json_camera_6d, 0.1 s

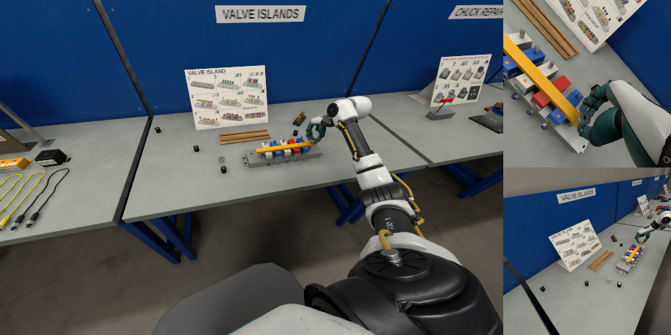R 278 -128 756, -1 67 74, -47 -66 59, 17, tips 14 31 124, 24 64 125, 6 62 125, -10 43 56, -22 42 51. Base. Head -23 46. Camera 571, 1 -67 -74
{"arm": {"position": [0.278, -0.128, 0.756], "rotation": [-0.885, 0.338, -0.320, -0.466, -0.660, 0.589], "gripper": 0.017, "thumb": [0.014, 0.031, 0.124], "index": [0.024, 0.064, 0.125], "middle": [0.006, 0.062, 0.125], "ring": [-0.010, 0.043, 0.056], "little": [-0.022, 0.042, 0.051]}, "base": [0.000, 0.000, 0.000], "head": [-0.402, 0.795]}

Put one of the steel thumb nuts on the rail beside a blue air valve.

{"arm": {"position": [0.277, -0.127, 0.756], "rotation": [-0.995, 0.065, -0.078, -0.100, -0.738, 0.667], "gripper": 0.002, "thumb": [0.017, 0.044, 0.120], "index": [0.022, 0.056, 0.123], "middle": [0.006, 0.058, 0.123], "ring": [-0.010, 0.043, 0.056], "little": [-0.021, 0.041, 0.052]}, "base": [0.000, 0.000, 0.000], "head": [-0.401, 0.795]}
